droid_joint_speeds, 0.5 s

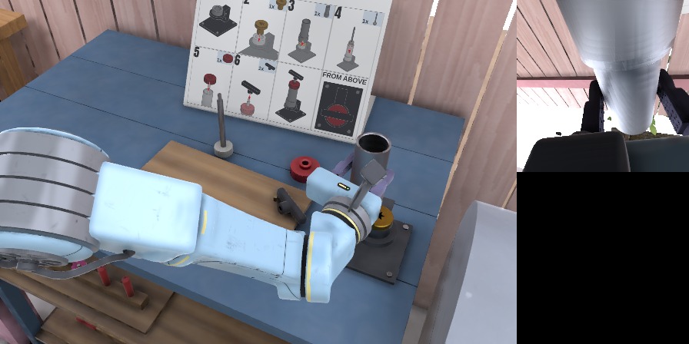R joints 43 71 27 74 92 63 4, 783 -225 990, 93 37 4, -37 93 0, 48. Torso joints 584. Camera 385 -581 1483, 34 63 -69, 87 -48 -1

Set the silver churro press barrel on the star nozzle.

[-0.05, 0.11, -0.05, -0.29, -0.11, -0.01, 0.22, 0.46, 0.000]
